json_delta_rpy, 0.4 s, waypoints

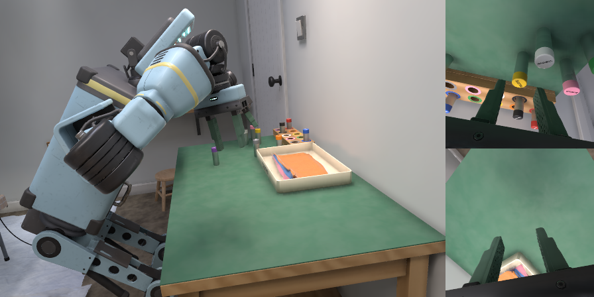R 398 -407 986, 14 -7 -99, -87 47 -16, 45. L 561 203 893, 47 0 -88, 0 100 0, 40. Base. Camera 331 -1109 1178, 7 96 -27, 99 -10 -11

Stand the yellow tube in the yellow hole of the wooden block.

{"right": {"position": {"x": 0.0, "y": 0.1, "z": 0.0}}, "left": {"position": {"x": 18.5, "y": -0.9, "z": -39.0}, "rotation": {"roll": 0.0, "pitch": -0.1, "yaw": 0.0}}}
